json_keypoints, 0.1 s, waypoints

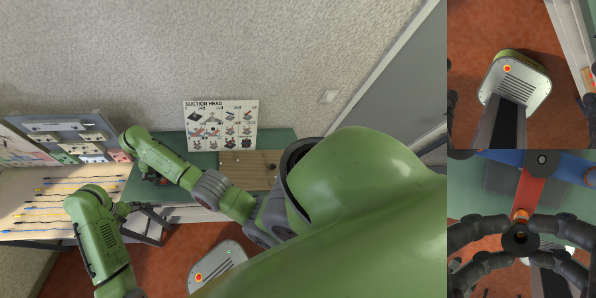R 538 7 119, 0 0 -100, -27 -96 0, 13, tips 19 -16 130, 18 13 130, -18 14 130, -18 -14 130. L 435 191 70, 0 0 -100, 48 -88 0, 126, tips 18 74 147, 18 -74 147, -18 -74 147, -18 74 147. Base. Head -35 52. Camera 95 -43 745, 51 -36 -78, -57 -82 0
{"right": {"points": [538.0, 7.0, 239.4, 542.5, 23.3, 119.5, 533.6, -8.6, 119.4], "thumb": [19.0, -16.0, 129.6], "index": [18.4, 13.2, 130.0], "middle": [-18.4, 13.9, 130.0], "ring": [-18.4, -14.3, 129.8]}, "left": {"points": [435.4, 190.9, 189.7, 470.3, 126.7, 69.7, 400.2, 254.9, 69.7], "thumb": [18.4, 74.0, 146.6], "index": [18.4, -74.1, 146.5], "middle": [-18.4, -74.1, 146.5], "ring": [-18.4, 74.1, 146.5]}, "base": [0.0, 0.0, 0.000], "head": [-0.610, 0.901]}

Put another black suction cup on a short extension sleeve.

{"right": {"points": [537.7, 7.4, 237.7, 540.5, 17.3, 117.7, 535.1, -1.9, 117.7], "thumb": [18.9, -14.9, 128.9], "index": [18.4, 10.7, 128.8], "middle": [-18.4, 10.8, 128.7], "ring": [-18.4, -10.1, 127.7]}, "left": {"points": [435.7, 190.9, 189.5, 470.5, 127.2, 69.2, 400.4, 255.4, 69.8]}, "base": [0.1, 0.5, 0.000], "head": [-0.602, 0.902]}
